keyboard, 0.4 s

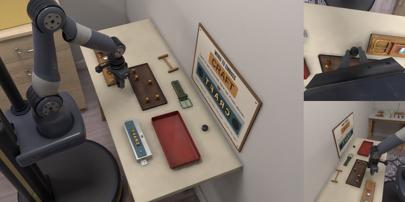R -154 1057 945, 0 100 1, -70 0 72, 26. Base. Camera 1117, 0 78 62, 100 0 0

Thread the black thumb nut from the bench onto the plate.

> d12 r17 s48 q28 x10
